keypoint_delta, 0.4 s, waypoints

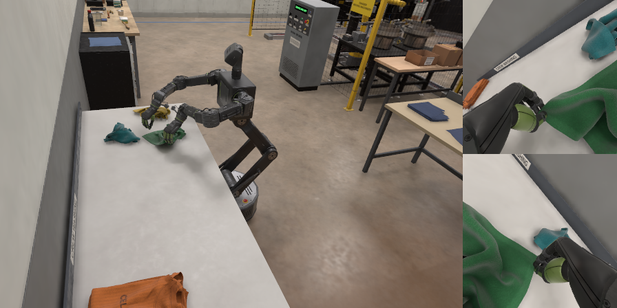R -463 1119 1827, 1 100 0, -72 0 -70, 0, tips 14 45 123, 21 53 126, 4 51 125, -13 51 122, -28 52 109. L -305 1104 1660, -6 100 -6, 70 8 71, 1, tips 18 -43 122, 22 -60 126, 4 -58 125, -12 -54 122, -28 -55 109. Base. Camera 2001, 5 58 81, 100 -8 0

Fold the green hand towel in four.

R498501496503500504496501497t500489501i500507500m500507500r500508500l500507501 L500500500497500497503500503t499489495i499511496m500503498r500499500l500499500 B500500500
